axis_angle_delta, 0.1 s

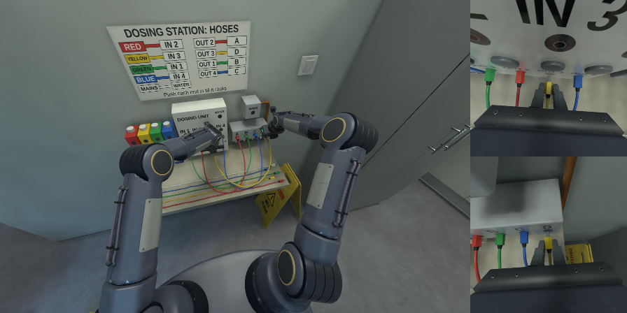R 677 -360 142, 57 0 -82, 1 -100 0, 14. L 680 -53 98, 49 -1 -87, -1 -100 0, 16. Base. Camera 51 -21 707, 66 -17 -73, -25 -97 0

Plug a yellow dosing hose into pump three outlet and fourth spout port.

right position: 0.3 -0.1 0.1; gripper: 0.0
left position: 0.4 0.0 0.1; gripper: 0.0
base: 0.0 0.0 0.0
